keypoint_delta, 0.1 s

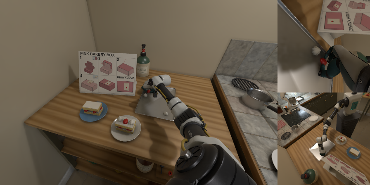R 95 583 725, 15 90 41, -91 -3 42, 13, tips 17 27 106, 17 67 108, 6 43 74, -10 40 66, -22 39 60. Base. Head -45 37. Camera 1446, 2 63 77, 100 -3 0

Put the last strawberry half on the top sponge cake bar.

R500501500491500504510501495t501506500i501493500m500500500r500500500l500500500 B500500500 E500500
